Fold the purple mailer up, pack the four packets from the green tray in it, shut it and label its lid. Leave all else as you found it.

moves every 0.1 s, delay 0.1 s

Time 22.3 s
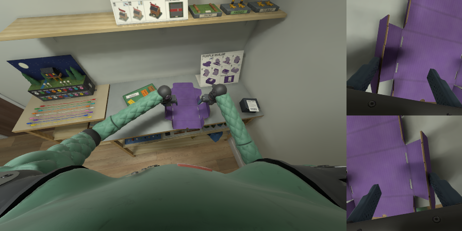C560 R558689387478594525597520511075e615672261 L496690383519594528598480500075e384654296

R465499496507496513494 L533500499508504487494
R466509497504495513500 L532509500505504487500
R474512498502496510509 L525512500502504490509
R494501499500499502500 L505500499500501498500
R515484501498503493517 L483484499497497507517
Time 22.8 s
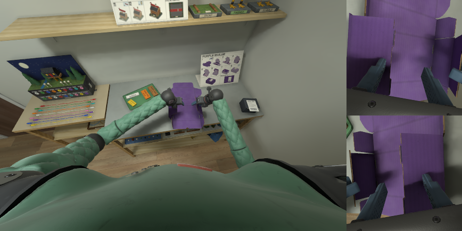C560 R543691386458585531591538520062e607677254 L511692384538586534592463491071e388659292

R525477502495505487500 L473478500494496512500
R525480501492505485518 L473481500491496514500
R527475502491504484500 L472475500490495515500e500480529
R528470502492504485500 L471469499491496515500
R519477501495502490500 L479476499494497510500
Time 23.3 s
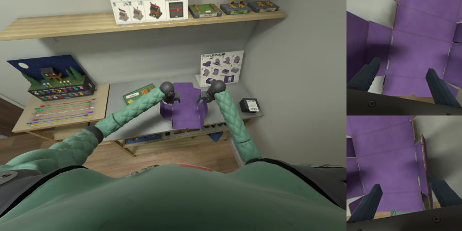C560 R556680387482596523598516510080e613672264 L498681384516596525599483502080e387653300

R506491499498501496500 L491491498
R500497498
hold
hold
L499499499
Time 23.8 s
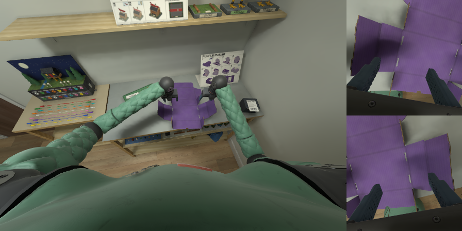C560 R560677387488597521599511508080e616669269 L495677384510597522599489504080e386650304

hold
hold
hold
R481510496499501497511 L499506514499500501485
R463523494498502494523 L498514530499500503470
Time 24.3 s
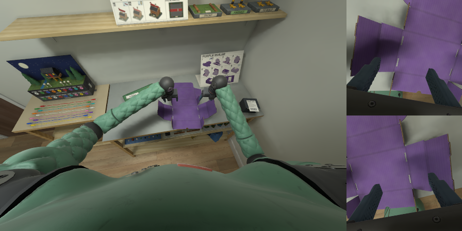C560 R559677387488597521599510507080e616669269 L495677384510597521599489504080e386650304

R452530493498502493500 L498518539498501503500
R453531494499502493514 L498519540498501503471
R460533494499501494500 L499517538498500502500
R468538494499501495500 L499518537499500503485
R483542495 L500516537499500503500e522490522
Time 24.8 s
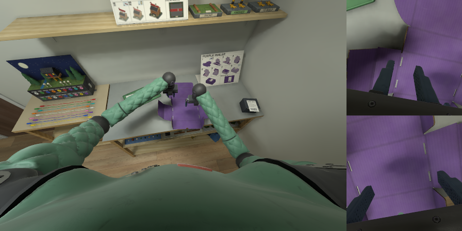C560 R538694384501598518600499504110e604674271 L494688404505598517600495504025e395647312

R494547497 L500517537499500503488e524489523
R500550498 L499516538499500502500e527489522
R500546499 L500518535499500502495e529490520
R500534499 L499523528499500502500
R500518499 L499528516
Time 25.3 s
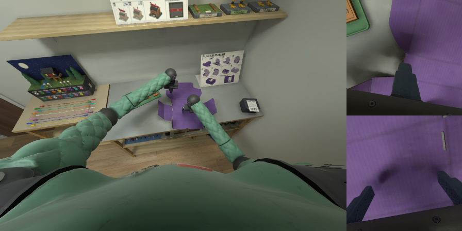C560 R535719383502598517600497504110e599677266 L494698424500599514600500504000e406642323

R499509499 L498530507
R499507498 L500531502
R499508498 L499531500
R500513498 L499529499501500500500
R500514498 L500517493503500500500
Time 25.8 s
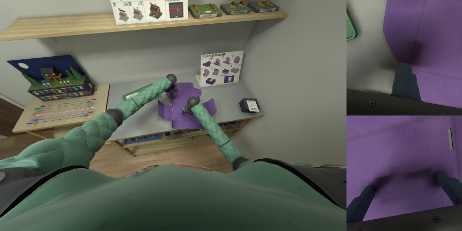C560 R535723384500598518600499504109e599677265 L493714428499599514600500504000e413644323

L501502487507500500500
L500490488513500500500e480507488
L500488489517500500500
L500488488519500501500
L500488487519500501500
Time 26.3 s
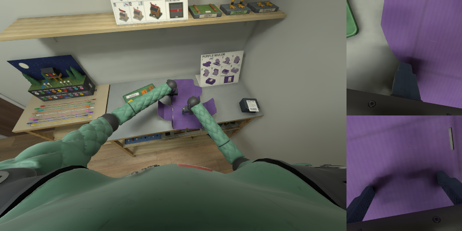C560 R535723385499598518600500504109e599677266 L494713424498594534600500504000e407648318

L501487485518500500500
L501488483515500500500
L502487479509500500500
L501487477
L502490473e491501494
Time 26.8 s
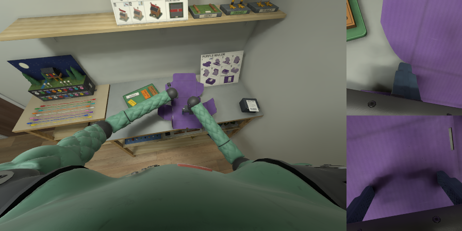C560 R535723385500598518600500504109e599677267 L494705418498582557600500504000e398652309

L502494471
L501498470
L502501470
L502505471
L502505473498500500500
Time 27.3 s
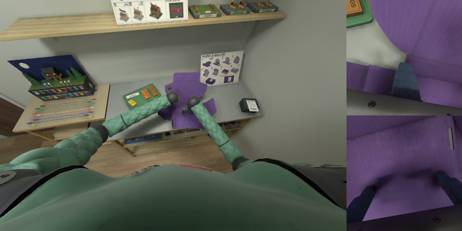C560 R535723385500598518600500504109e599677267 L496702405498582557600500504000e393654304

L499490483494500500500e497497502
L498473491489502501517e496488514
L499471488489512505500e490482519
L501483478491524509535e483480516
L501491470492531511500e479478514
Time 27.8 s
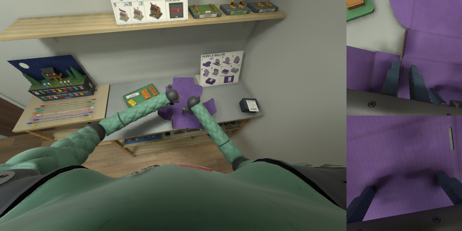C560 R535723385500598517600500504109e599677267 L496695396500589546600505492027e390652305

L500495468493534511519e480477513
L500497467494535512500e481477513
L500498467494536512518e484477514
L501498466493535512500e488478515
L501498467493535512519e491478516
